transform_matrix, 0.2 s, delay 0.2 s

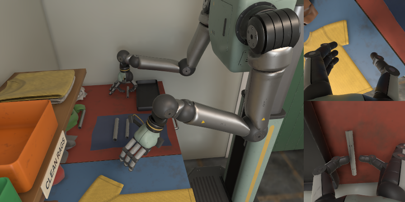R 527 -380 807, 0 -1 -100, 100 0 0, 20, tips 0 -20 129, 23 101 131, 0 18 130, -23 103 129. L 471 267 914, 42 -1 -91, -63 -72 -29, 84, tips 0 52 145, 23 -50 147, 0 -50 147, -23 -50 147. Base. Camera 444 830 1511, -5 -84 -54, -100 7 -3
right matrix: 0.000 1.000 0.005 0.527 1.000 0.000 -0.008 -0.380 -0.008 0.005 -1.000 0.807; gripper: 0.020; thumb: 0.000 -0.020 0.129; index: 0.023 0.101 0.131; middle: 0.000 0.018 0.130; ring: -0.023 0.103 0.129
left matrix: 0.646 -0.634 0.424 0.471 -0.698 -0.716 -0.005 0.267 0.307 -0.293 -0.905 0.914; gripper: 0.084; thumb: 0.000 0.052 0.145; index: 0.023 -0.050 0.147; middle: 0.000 -0.050 0.147; ring: -0.023 -0.050 0.147
base: 0.000 0.000 0.000

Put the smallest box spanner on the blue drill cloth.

right matrix: 0.000 1.000 0.007 0.528 1.000 0.000 -0.008 -0.380 -0.008 0.007 -1.000 0.801; index: 0.023 0.103 0.129; middle: 0.000 0.018 0.131; ring: -0.023 0.103 0.128
left gripper: 0.085; index: 0.023 -0.050 0.146; middle: 0.000 -0.050 0.146; ring: -0.023 -0.050 0.146
